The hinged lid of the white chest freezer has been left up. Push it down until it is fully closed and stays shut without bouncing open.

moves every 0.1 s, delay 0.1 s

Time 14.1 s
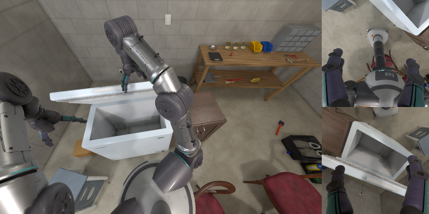C555 R475569324500600500427500432083t500450596i508549597m492549597e509556291 L428575278500600500573500568083t500550596i508451597m492451597e450556233

hold
R501504505502501501500
R502510513505503502500
R503517525508506504500
R503524535511508506500
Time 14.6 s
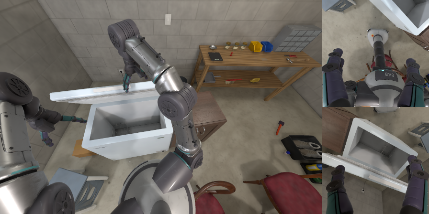C555 R475572328498600505425502434083t500450596i508549597m492549597e511555291 L428575278500600500573500568083t500550596i508451597m492451597e450556233

R504528541514509507500
R504529544514510507500
R504529545514510507500
R504530546514509507500
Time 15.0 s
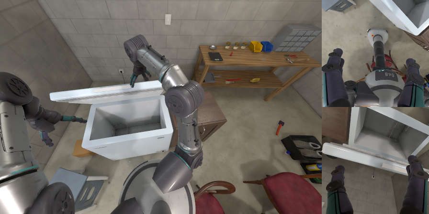C555 R477584346490596525416505446083t500450596i508549597m492549597e516555294 L428575278500600500573500568083t500550596i508451597m492451597e450556233

R504529546514509507500
R504529546513509507500
R504529545513509506500
R504530545512508506500
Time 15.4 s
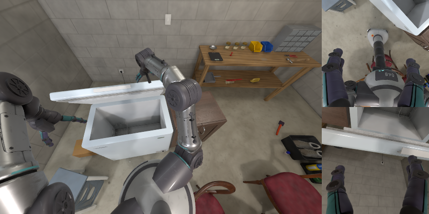C555 R479597367486588545409506459083t500450596i508549597m492549597e516559300 L428575278500600500573500568083t500550596i508451597m492451597e450556233

R504530545512508506500
R504531545512508506500
R504532544512507505500
R503533543511507505500
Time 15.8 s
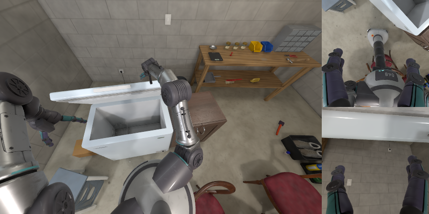C555 R480611386485578561404505471083t500450596i508549597m492549597e513568310 L428575278500600500573500568083t500550596i508451597m492451597e450556233

R503533540510507505500
R503533535509506505500
R502529526507505504500
R501523515505504503500
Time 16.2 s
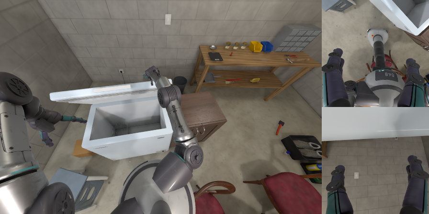C556 R482625403486568572402501481083t500450596i508549597m492549597e508584320 L428575278500600500573500568083t500550596i508451597m492451597e450556233

R500515507504502502500
hold
hold
hold
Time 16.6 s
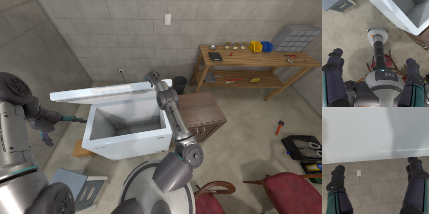C555 R482630406487564576401500483083t500450596i508549597m492549597e507592322 L428575278500600500573500568083t500550596i508451597m492451597e450556233

hold
R501504492498500499500
R503509483496500499500
R504515474494500499500
R506521467493500499500
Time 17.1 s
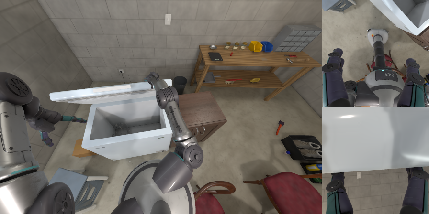C556 R482632401487567574401499483083t500450596i508549597m492549597e506588321 L428575278500600500573500568083t500550596i508451597m492451597e450556233

R508527460492500498500
R508531458491500497500
R508533458490499497500
R508535459489499497500
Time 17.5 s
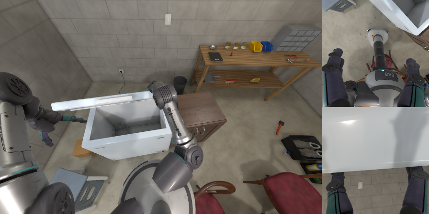C556 R485644385489576565401500484083t500450596i508549597m492549597e504579315 L428575278500600500573500568083t500550596i508451597m492451597e450556233

R507537461488499497500
R507539462488500497500
R506540464488499497500
R506542466488499497500
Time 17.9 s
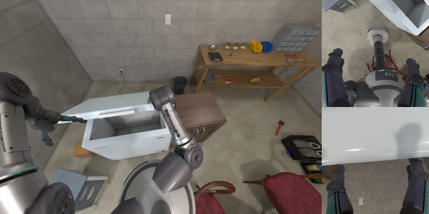C556 R488659369492585551401500484083t500450596i508550596m492549597e501579313 L428575278500600500573500568083t500550596i508451597m492451597e450556233

R506543468488499498500
R505545470488499498500
R505546472488499497500
R504548474488499497500i500498501
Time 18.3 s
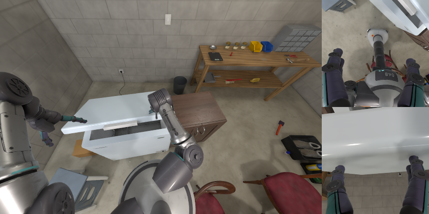C556 R490678357494593536401499484083t500450596i508551596m492549597e498586316 L428575278500600500573500568083t500550596i508451597m492451597e450556233

R504549477488499498500
R504549480488499498500
R503549482489499497500i500497501
R502548485490500497500
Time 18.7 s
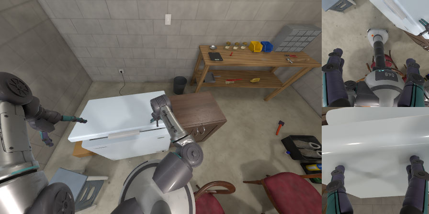C555 R492698348496598519401499484083t500450596i508552596m492549597e499601321 L428575278500600500573500568083t500550596i508451597m492451597e450556233

R502544488490500498500i500496502
R502539491491499498500i500496502
R502532494493499499500i500496502
R501526496495500499500i500495502
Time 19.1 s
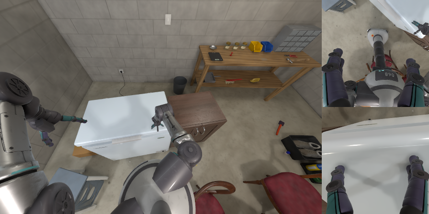C556 R492716343499600506401500483083t500450596i508550596m492549597e504620322 L428575278500600500573500568083t500550596i508451597m492451597e450556233

R501520498496500499500
R500514499497500499500i500497501
R500507499i500501499
R500502499i500502499
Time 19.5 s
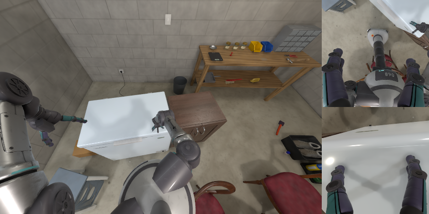C555 R493723342500600500401500483083t500450596i508547598m492549597e507631320 L428575278500600500573500568083t500550596i508451597m492451597e450556233

R500501499500500500500i500502499
hold
hold
R500489499
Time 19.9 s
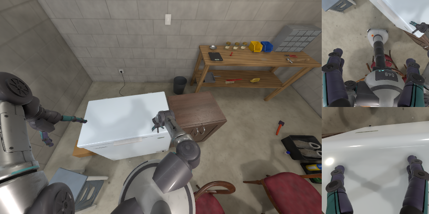C555 R493723342500600500401500483083t500450596i508549597m492550597e507631320 L428575278500600500573500568083t500550596i508451597m492451597e450556233

R500476499i500501500
R500465498
R500459496
R501456495i500499500
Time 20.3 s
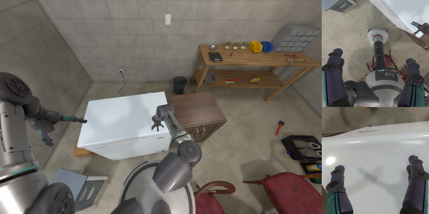C556 R493712341500600500401500483083t500450596i508550597m492549597e506621323 L428575278500600500573500568083t500550596i508451597m492451597e450556233

R502457494
R502465493
R501474494
R501485497
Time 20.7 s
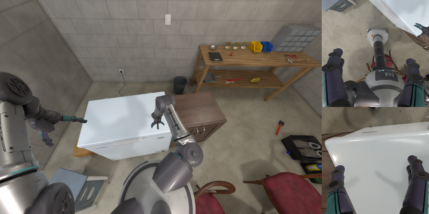C555 R493696339500600500401500483083t500450596i508549597m492549597e505602324 L428575278500600500573500568083t500550596i508451597m492451597e450556233

hold
hold
hold
hold
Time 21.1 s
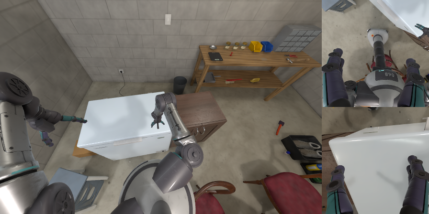C556 R494694338500600500401500483083t500450596i508549597m492549597e505598323 L428575278500600500573500568083t500550596i508451597m492451597e450556233

hold
hold
hold
hold
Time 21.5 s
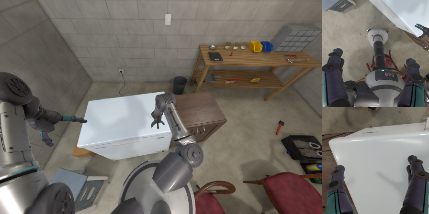C555 R494694338500600500401500483083t500450596i508549597m492549597e505599323 L428575278500600500573500568083t500550596i508451597m492451597e450556233

hold
hold
hold
hold
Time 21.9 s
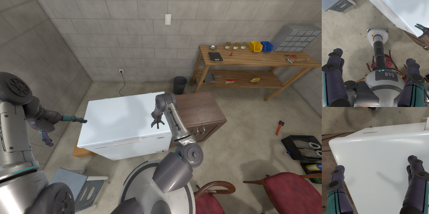C555 R494694338500600500401500483083t500450596i508549597m492549597e505599323 L428575278500600500573500568083t500550596i508451597m492451597e450556233

done
